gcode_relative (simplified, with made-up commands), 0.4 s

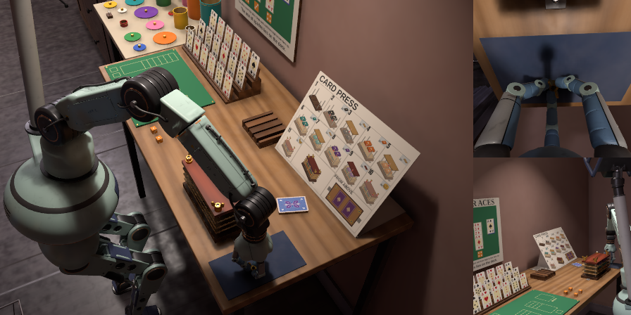R 281 -528 18, 0 0 -100, 85 -53 0, 11, tips 0 -11 146, 13 7 146, -12 7 146. Base. Camera -50 -1092 1079, 32 63 -71, 89 -45 0

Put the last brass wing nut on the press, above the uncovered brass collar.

G91 G1 X0.1 Y0.1 Z14.3 A0.0 B0.0 C0.0 S0.1
